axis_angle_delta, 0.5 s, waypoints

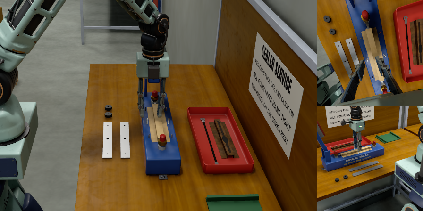R 438 207 111, 0 0 -100, 100 0 0, 40. Base. Camera 324 -1057 806, 9 88 -47, 100 -9 4

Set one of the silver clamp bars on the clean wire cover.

position: -7.9 -0.2 -2.8; rotation: -0.63 0.74 0.23 0.2
